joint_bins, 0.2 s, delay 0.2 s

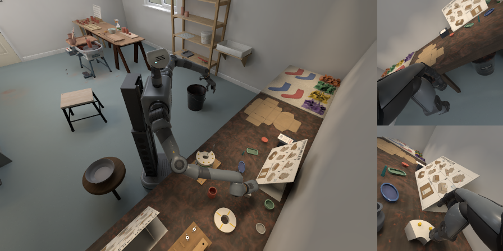R joints 23 58 -23 66 98 -32 -38, 663 -476 839, 28 15 -95, 92 24 31, 40, tips 16 8 124, 27 85 125, 6 43 74, -13 40 66. L joints 13 94 -32 86 126 -39 -47, 518 539 907, 3 -4 -100, -90 44 -5, 31, tips 16 -14 123, 26 -78 125, 6 -44 75, -13 -40 66. Torso joints 682. Base. Camera 208 -891 1859, 4 69 -72, 100 -2 4

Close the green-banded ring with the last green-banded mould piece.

129 125 129 123 129 128 122 106 128 128 128 128 128 128 128 128 128 128 128 128 128 128 128 128 127 128 128 82 128 128 128 128 128 128 128 128 128 128 128 128 128 128 128 128
